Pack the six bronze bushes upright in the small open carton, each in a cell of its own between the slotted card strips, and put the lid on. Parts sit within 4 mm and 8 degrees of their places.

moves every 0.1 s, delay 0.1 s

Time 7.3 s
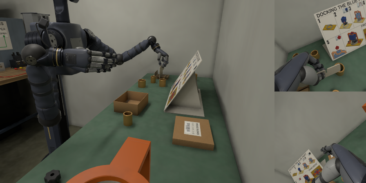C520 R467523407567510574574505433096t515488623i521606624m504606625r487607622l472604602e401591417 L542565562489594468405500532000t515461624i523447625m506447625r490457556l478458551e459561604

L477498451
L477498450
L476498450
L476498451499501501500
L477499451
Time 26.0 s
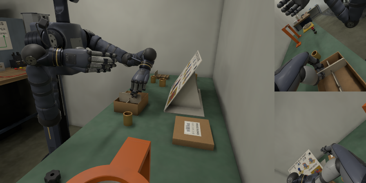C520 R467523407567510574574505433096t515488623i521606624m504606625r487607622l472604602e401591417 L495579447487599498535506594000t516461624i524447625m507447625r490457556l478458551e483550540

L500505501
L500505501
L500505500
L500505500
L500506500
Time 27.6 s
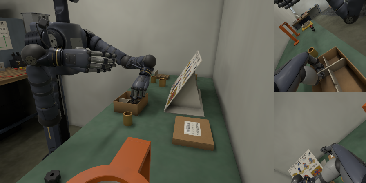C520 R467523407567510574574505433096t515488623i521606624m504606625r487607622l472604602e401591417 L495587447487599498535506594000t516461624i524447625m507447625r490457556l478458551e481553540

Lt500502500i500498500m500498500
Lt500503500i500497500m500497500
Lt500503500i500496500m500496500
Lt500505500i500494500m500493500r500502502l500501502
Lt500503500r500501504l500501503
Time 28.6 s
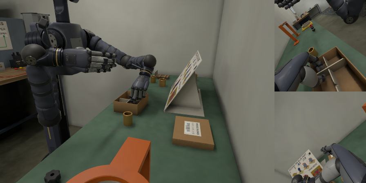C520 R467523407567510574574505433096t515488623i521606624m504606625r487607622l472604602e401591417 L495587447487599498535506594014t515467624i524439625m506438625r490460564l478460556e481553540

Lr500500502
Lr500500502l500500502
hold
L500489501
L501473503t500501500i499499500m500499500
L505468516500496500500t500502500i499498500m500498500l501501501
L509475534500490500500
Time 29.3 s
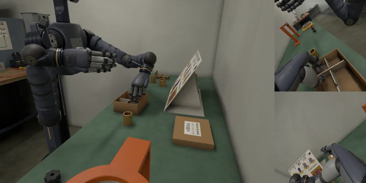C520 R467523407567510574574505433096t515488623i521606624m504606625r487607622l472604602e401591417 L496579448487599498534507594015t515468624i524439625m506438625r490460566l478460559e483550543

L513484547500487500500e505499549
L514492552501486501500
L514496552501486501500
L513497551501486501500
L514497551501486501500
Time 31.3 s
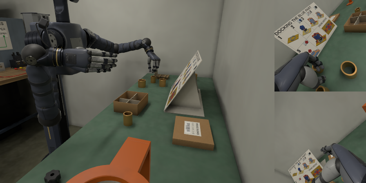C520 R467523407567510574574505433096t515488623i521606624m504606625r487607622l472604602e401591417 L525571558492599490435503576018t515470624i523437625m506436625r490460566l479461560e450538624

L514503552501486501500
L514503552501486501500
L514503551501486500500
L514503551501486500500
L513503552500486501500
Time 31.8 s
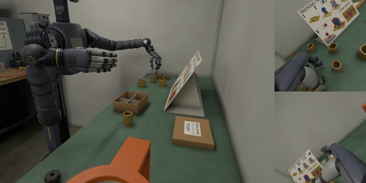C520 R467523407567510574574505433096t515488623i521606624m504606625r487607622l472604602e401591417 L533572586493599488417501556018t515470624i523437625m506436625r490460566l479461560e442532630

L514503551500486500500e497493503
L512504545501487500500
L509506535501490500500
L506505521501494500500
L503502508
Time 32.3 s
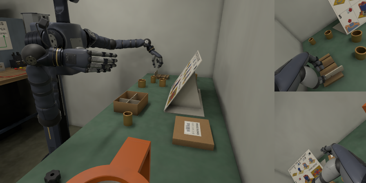C520 R467523407567510574574505433096t515488623i521606624m504606625r487607622l472604602e401591417 L540575613496599487406500533018t515470624i523437625m506436625r490460566l479461560e441531631

L500500501
hold
hold
L500500500
L500502500
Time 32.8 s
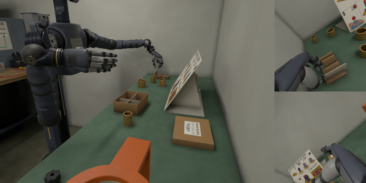C520 R467523407567510574574505433096t515488623i521606624m504606625r487607622l472604602e401591417 L540576614496599487405500532018t515470624i523437625m506436625r490460566l479461560e441531631

L500509500
L500516500t500499500m500501500
L500517500t501495499i500503499m500503499r500500499l500500499
L500514500t501500500i501500500m500501500l500499500
L500512500t501496499i500502499m500502499l500500499
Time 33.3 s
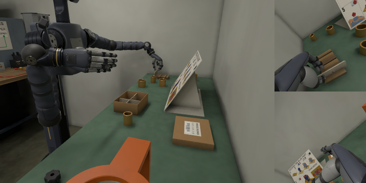C520 R467523407567510574574505433096t515488623i521606624m504606625r487607622l472604602e401591417 L540582614496599487405500532014t515467624i523439625m506438625r490460566l479461559e441532631

L500511500t501493498i500503499m500503499r500500497l500499498
L500507500t501490497i499505499m500504498
Lt500492498r500500497l501500497
Lt499507502i500496501m500498501r500500502l500501502
Lt499504502i500497501m500499501l500501502
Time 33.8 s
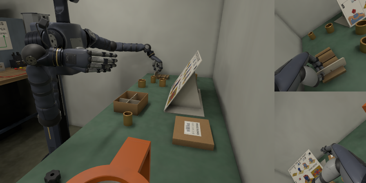C520 R467523407567510574574505433096t515488623i521606624m504606625r487607622l472604602e401591417 L540586614496599487405500532002t516459622i523443624m506442623r490460563l479460557e441534630

Lt500499500i500501500m500501500r500499500l500500501
Lt501492498i500505499m500504499r500500497l501500497
Lt500499501i501502500m500502501r500500501l500500501
Lt499501502i501502501m500502502l500500502
Lt499506502i500502501m500502501
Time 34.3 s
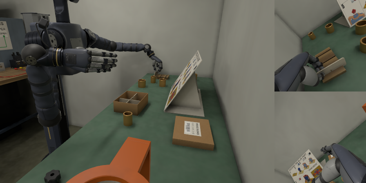C520 R467523407567510574574505433096t515488623i521606624m504606625r487607622l472604602e401591417 L540586614496599487405500532004t516461624i524442625m506443625r490460565l479461559e441534630

Li500504500m500505500
Li500505500m500505500
Li500505500m500505500
Lt500493498i499501499m500500499
Lt501488497i499502498m500502498r500500498l500500498
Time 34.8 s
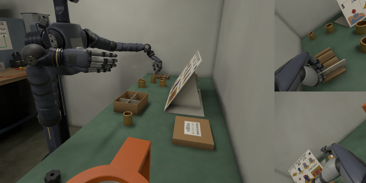C520 R467523407567510574574505433096t515488623i521606624m504606625r487607622l472604602e401591417 L541585614496599487405500532002t515465624i524448625m506448626r490460566l479461560e441534630

Lt501485496i499503498m500503497r500500497l501500497
Lt501489497i499505498m500505497
L500496500t501491497r500500497l501499497
L500481500m499506497r500500497
L499466497l500500498
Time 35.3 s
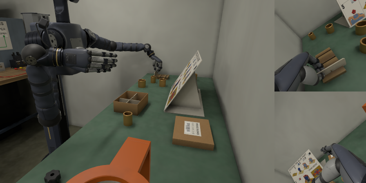C520 R467523407567510574574505433096t515488623i521606624m504606625r487607622l472604602e401591417 L541582614496599487405500532000t515461624i524447625m507447625r490460562l479460555e441533630

L496460487500503500500r500500497l500500498
L493463475499508500500
L491474463500511501500r500499497l500499498
L488487454500514501500
L487494450500515500500
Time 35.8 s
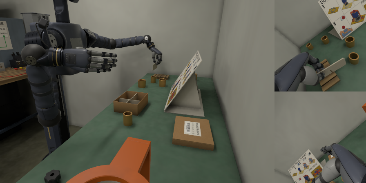C520 R467523407567510574574505433096t515488623i521606624m504606625r487607622l472604602e401591417 L536566598493599488412500547000t515461624i524447625m506447625r491459558l479459553e442530631

L487496449499515500500m500505498r499499498l500499498
L487497449499515500500
L487497449500515500500e513506492
L486497449500515501500r500498499
L486496449499515501500
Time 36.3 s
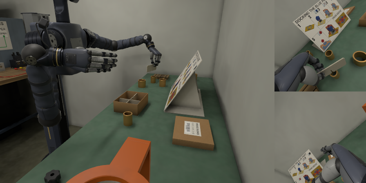C520 R467523407567510574574505433096t515488623i521606624m504606625r487607622l472604602e401591417 L529564570490599491429500570000t515461624i524447625m506447625r490458556l478458551e449534627

L487497450499515500500
L487498450500515500500
L487499449500515500500
L486499449499515500500
L486499450499515500500
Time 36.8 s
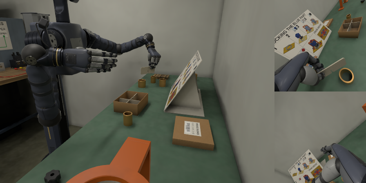C520 R467523407567510574574505433096t515488623i521606624m504606625r487607622l472604602e401591417 L521563542488599493452500588000t515461624i524447625m506447625r490457556l478458551e461541616

L487500450500515500500
L487501449500514500500
L487501449500514500500
L487501449500515500500
L486501449499515500500e522503463
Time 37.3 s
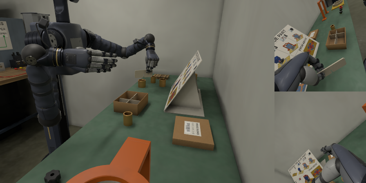C520 R467523407567510574574505433096t515488623i521606624m504606625r487607622l472604602e401591417 L514564514486599498479499598000t515461624i524447625m506447625r490457556l478458551e474546598

L486502450499515500500
L486503450500515500500
L486503449500515500500
L486502449499514500500
L486503450499514500500
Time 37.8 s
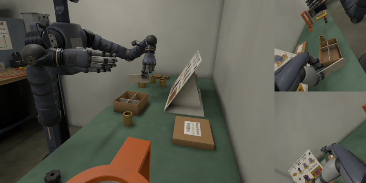C520 R467523407567510574574505433096t515488623i521606624m504606625r487607622l472604602e401591417 L506565486486599501507500600000t515461624i524447625m506447625r490457556l478458551e484547574

L487503450500515500500
L487504450500515499500
L487505452499514499500
L489510464499510500500
L493512478500506500500
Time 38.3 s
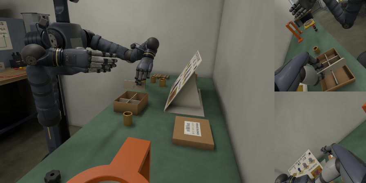C520 R467523407567510574574505433096t515488623i521606624m504606625r487607622l472604602e401591417 L500568462486599504532500595000t515461624i524447625m506447625r490457556l478458551e487545552

L497508490500503500500
hold
hold
hold
L501501501498500499500
L501503501497501499500
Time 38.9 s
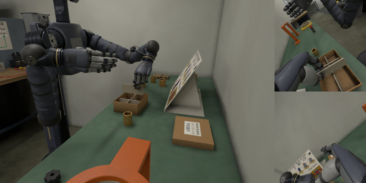C520 R467523407567510574574505433096t515488623i521606624m504606625r487607622l472604602e401591417 L499571458486599505535500594000t515461624i524447625m506447625r490457556l478458551e486545545

L501505501497501499500
L501506501
L500506500499500500500
L500505500
L500505500
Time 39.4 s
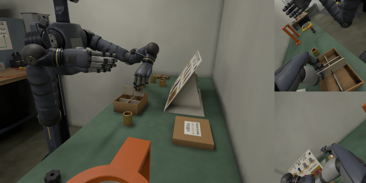C520 R467523407567510574574505433096t515488623i521606624m504606625r487607622l472604602e401591417 L499574458488599501536503593000t515461624i524447625m506447625r490457556l478458551e485548547

L500505500
L499506500
L499506500
L500505500
L500505500
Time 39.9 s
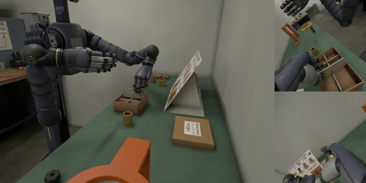C520 R467523407567510574574505433096t515488623i521606624m504606625r487607622l472604602e401591417 L499577458488599501536503593000t515461624i524447625m506447625r490457556l478458551e484549547

L500506500
L500506501
L500505500
L500505500
L500505500
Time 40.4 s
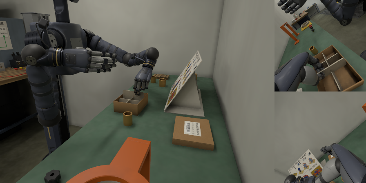C520 R467523407567510574574505433096t515488623i521606624m504606625r487607622l472604602e401591417 L499579458488599501536503593000t515461624i524447625m506447625r490457556l478458551e484550547

L500505500t500491497
L500506500e501499501
L500506500
L500505501
L499505500
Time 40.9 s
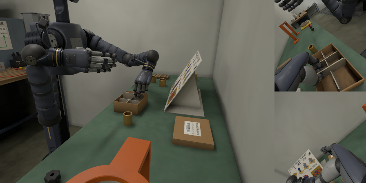C520 R467523407567510574574505433096t515488623i521606624m504606625r487607622l472604602e401591417 L499582458488599501536503593000t515461624i524447625m506447625r490457556l478458551e484551548

L500505500
L500506500
L500506500
L500505500
L500503500
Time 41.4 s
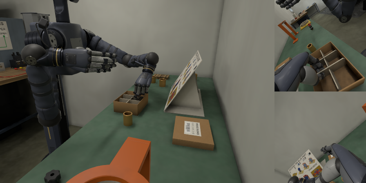C520 R467523407567510574574505433096t515488623i521606624m504606625r487607622l472604602e401591417 L499586458488599501536503593000t515461624i524447625m506447625r490457556l478458551e483552548

hold
hold
hold
Lt500496499i500502499m500502499
Lt500501500i500499500m500499500
Lt500502500i500498500m500498500
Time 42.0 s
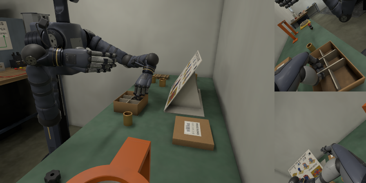C520 R467523407567510574574505433096t515488623i521606624m504606625r487607622l472604602e401591417 L499586458488599501536503593000t515462624i524447625m506447625r490457556l478458551e483553548

Lt500503500i500497500m500497500
Lt500504500i500496500m500496500
Lt500504500i500495500m500494500r500502502l500501502
Li500495500m500495500r500501504l500501503
Lr500502507l501502506
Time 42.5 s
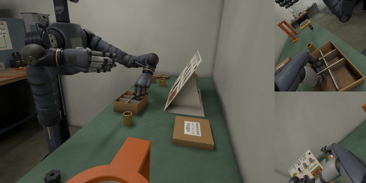C520 R467523407567510574574505433096t515488623i521606624m504606625r487607622l472604602e401591417 L499586458488599501536503593011t515467624i524441625m506440625r490458557l478459552e483553548

Lr500501506l500500504
Lt500501500r500501503l500500502
Lr500500502l500500502
Lr500500502
hold
Lr500500502l500500502
hold
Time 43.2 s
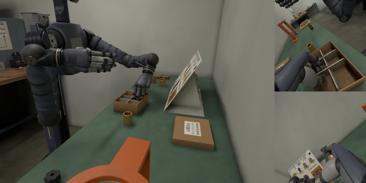C520 R467523407567510574574505433096t515488623i521606624m504606625r487607622l472604602e401591417 L499586458488599501536503593014t515468624i524439625m506439625r490459565l478460558e483553548

L500491500
L500477500l501501501
L500470500
L499471500
L499479500
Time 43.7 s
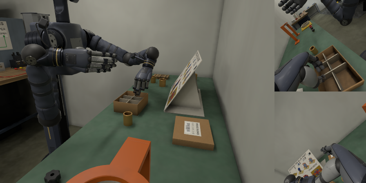C520 R467523407567510574574505433096t515488623i521606624m504606625r487607622l472604602e401591417 L499577458488599501536503593014t515468624i524439625m506439625r490459566l479461560e484549548

hold
hold
L500500500
R500498500 L500498500
R500493500e500494500 L500493500e501492500
R500487500e500487501 L500487500e500485500
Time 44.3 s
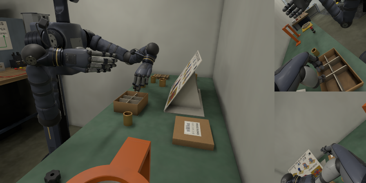C520 R467523407567510574574505433096t515488623i521606624m504606625r487607622l472604602e401591417 L499573458488599501536503593014t515468624i524439625m506439625r490459566l479461560e485547547

R499481501e500481501 L500482501e500481500
R499477501e501479498 L500478501e500479500
R500474500e502477494 L500474500e501477499
R500477500e501478496 L500476500e501478499
R500480500e500480499 L500480500e500480500
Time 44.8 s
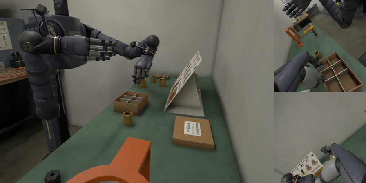C520 R467510407567510574574505433096t515488623i521606624m504606625r487607622l472604602e401579415 L499560458488599501536503593014t515468624i524439625m506439625r490459566l479461560e486534547

R500480500e500480500 L500481500e500480500
R500479500e500480500 L500480500e500480500
R500480500e500480500 L499479500e500480500
R500482500e499481502 L499481500e500481500
R500480500e500480500 L500480500e500480500
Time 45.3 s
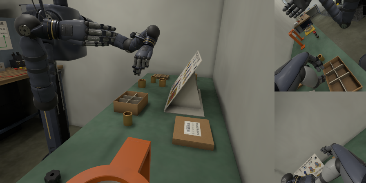C520 R467499407567510574574505433096t515488623i521606624m504606625r487607622l472604602e401568415 L499549458488599501536503593014t515468624i524439625m506439625r490459566l479461560e486523547

R500480500e500480500 L500480501e500480500
R500480500e500480500 L500480500e500480500
R499481500e499481502 L500481500e500480500
R499480501e500480502 L500481500e500480500
R500482501e499481503 L500482500e499481500
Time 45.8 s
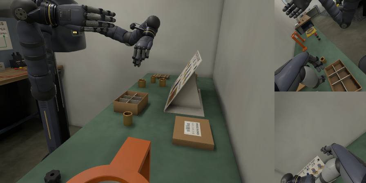C520 R467490407567510574574505433096t515488623i521606624m504606625r487607622l472604602e401559415 L499539458488599501536503593014t515468624i524439625m506439625r490459566l479461560e486514547

R500485500e498483506 L500485500e499483500
R500491500e498489506 L500491500e499489500
hold
hold
hold
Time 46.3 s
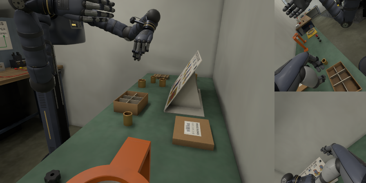C520 R467483407567510574574505433096t515488623i521606624m504606625r487607622l472604602e401552417 L499533458488599501536504593014t515468624i524439625m506439625r490459566l479461560e485507547

hold
hold
Li500498501
Lt500508502i500489503m499506495
Lt500523503i498474503m499517480
Lt500536501i495464500m499518462
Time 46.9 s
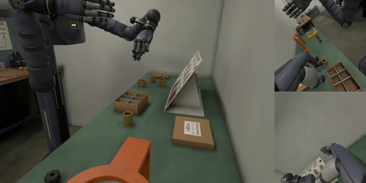C520 R467483407567510574574505433096t515488623i521606624m504606625r487607622l472604602e401551417 L499533458488599501536503593019t515471625i524432627m506442622r490459566l479461560e485507547

Lt500536497i492467496m501509460
Lt501524496m501501471
Li496492497m500499486
hold
Lm500500498
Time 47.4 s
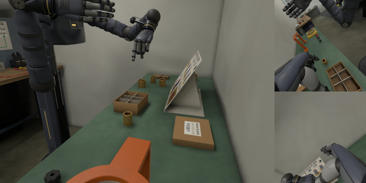C520 R467483407567510574574505433096t515488623i521606624m504606625r487607622l472604602e401551417 L499533458488599501536503593070t515511624i516395624m506456577r490459566l479461560e485507547

L500502505500498501500t499493501i499506501
L502507518500493503500t499489501i499512501
L505512530500488505500t500487501i500511500
L506516538501484506500t500490500
L506517541501483507500t500496500i500500499
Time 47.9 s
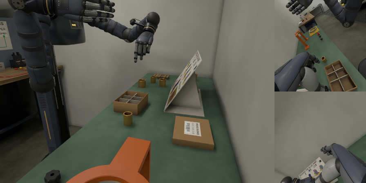C520 R467483407567510574574505433096t515488623i521606624m504606625r487607622l472604602e401551417 L500536465484599500527505596054t515501624i515409626m506456574r490459566l479461560e484511555

L506518541500483508500t500497500i500502500
L506518540500483507500t500493500i500508500m500500498r500500499l500499498
L505518540501483507500t500498500i500502500m500500499r500501500l500500499
L506518541500483507500m501500500
L506518541499482507500m500500501r500500501l500500501e479505541
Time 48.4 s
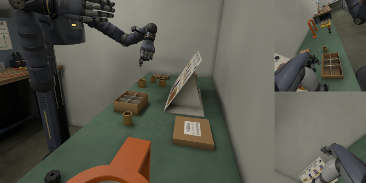C520 R467483407567510574574505433096t515488623i521606624m504606625r487607622l472604602e401551417 L503546487472596493493505600042t515493625i515415625m506456573r490459565l479461559e476519579

L506518542499482507500
L505518542499483507500t500501500
L505518541498483507500
L505518541498483507500
L505519542498483507500
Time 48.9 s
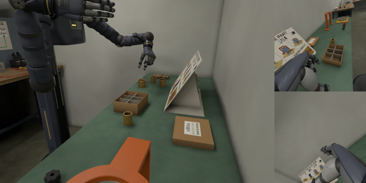C520 R467483407567510574574505433096t515488623i521606624m504606625r487607622l472604602e401552417 L506557512463590478456504590046t515495625i515412625m506456574r490460566l479461560e459521603

L505519542497483506500
L505519542496483506500
L505518542496483506500
L505518542496483505500
L505519541496482505500
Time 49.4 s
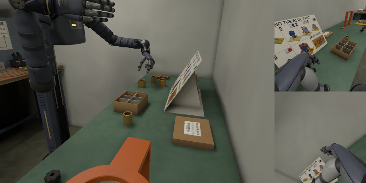C520 R467483407567510574574505433096t515488623i521606624m504606625r487607622l472604602e401552417 L508566532463584461431503573046t515495625i515412625m506456574r490460566l479461560e447520615

L504518538496483506500
L503514532497487505500
L502510523498491503500
L501505511
L500501502500499500500
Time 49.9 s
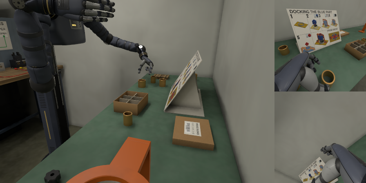C520 R467483407567510574574505433096t515488623i521606624m504606625r487607622l472604602e401552417 L511574550468578446414500551046t515495625i515412625m506456574r490460566l479461560e436518621

hold
L500500500
L499504498
L495512491e501503497
L492518486i500501500
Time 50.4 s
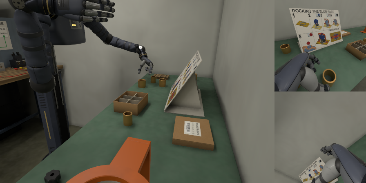C520 R467483407567510574574505433096t515488623i521606624m504606625r487607622l472604602e401552417 L511575551469578446414500551046t515495625i515412625m506456574r490460566l479461560e436518621

L492518486t500494500i500507500m500500499r500500499l500500499
L493516489501499500500t500499500i500501500m500501500r499500500l501500500
L494515491t500492500i500508500m500500499r500500499l500500499
L496511493500500500500t500499500i500499500m500500501r500500501l500500501
L498506497
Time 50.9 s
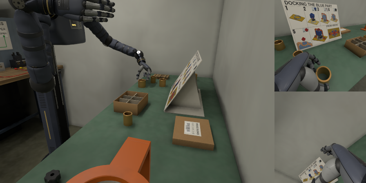C520 R467483407567510574574505433096t515488623i521606624m504606625r487607622l472604602e401551417 L506585544469579447413500550038t515490625i515417625m506457574r490460566l479461559e435523618

Lt500502500
hold
Lt500496500i500505500
hold
Li500505500
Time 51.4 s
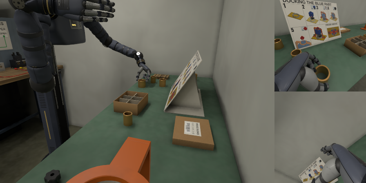C520 R467483407567510574574505433096t515488623i521606624m504606625r487607622l472604602e401551417 L506586543469579447414500550037t515489625i515417625m506456575r490460567l479461560e435523618

Lt500496500i500501500
Lt500499500i500503500r500500499
Lt500491499i501511499m500500498r500500498l500500498
Lt501483498i502518498m500500497r500500497l501500497
Lt501480497i502521497m500500497r500500497
Lt501479496i502522496m500500497r500500497l501499497
Lm500500497r500500497
Lm500500497r500500497l500500498
Lm500500497r500500497l500500498
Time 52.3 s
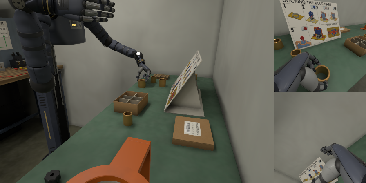C520 R467483407567510574574505433096t515488623i521606624m504606625r487607622l472604602e401551417 L506586543469579447414500550032t515486624i515421625m506456569r490460561l479460555e435523618

hold
L500493500m500500497r500499497l500499498
L500477500
L500462497500499500500t503479497m500500497r500499498l500499498
L499454489500496500500
L498458478500492500500m500499498r499499498l500499498
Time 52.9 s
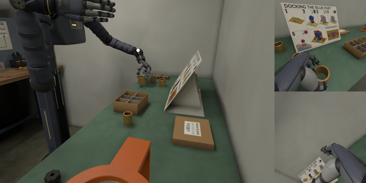C520 R467483407567510574574505433096t515488623i521606624m504606625r487607622l472604602e401551417 L506575542470579446413500549032t514486624i515421625m506456565r490459558l478459552e436516623

L497470466500488500500
L496482458499485501500
L495489453499484501500
L495493453499483500500
L496494452500482499500
